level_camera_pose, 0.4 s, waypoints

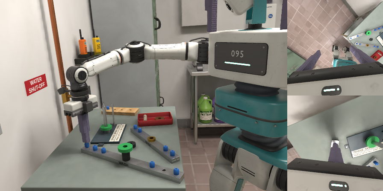R -252 404 847, 0 100 0, 54 0 84, 0. L 197 4 477, 0 100 1, -73 -1 69, 128. Base. Camera 459, -2 27 96, 100 6 0
R437601462500600500554500584000 L549501369500600501427499569128 B500500500

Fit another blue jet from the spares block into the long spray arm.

R437606462500600500554500584000
